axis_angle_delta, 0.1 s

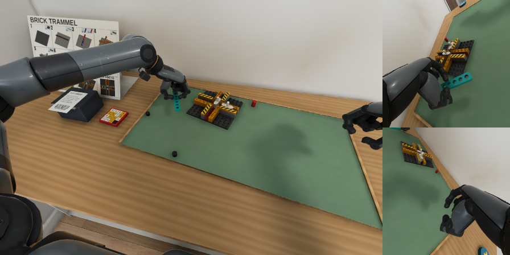R 500 -333 123, 1 1 -100, 90 44 1, 8, tips 17 29 108, 25 63 109, 6 44 75, -13 40 66. L 616 200 65, 0 0 -100, -55 84 0, 6, tips 17 -29 107, 25 -60 109, 6 -44 67, -13 -41 60. Base. Camera 127 20 457, 66 16 -73, 24 -97 0

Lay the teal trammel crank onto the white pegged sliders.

right position: 0.0 0.0 -0.1; gripper: 0.8; thumb: 0.0 0.1 0.0; index: -0.1 0.0 0.0; middle: 0.0 0.0 0.0; ring: 0.0 0.0 0.0
left position: 2.0 -5.2 1.0; rotation: -0.01 0.00 1.00 15.9; gripper: 0.0; thumb: 0.1 -0.2 -0.1; index: 0.0 0.2 -0.1; middle: 0.0 0.0 0.0; ring: 0.0 0.0 0.0
base: 0.0 0.0 0.0
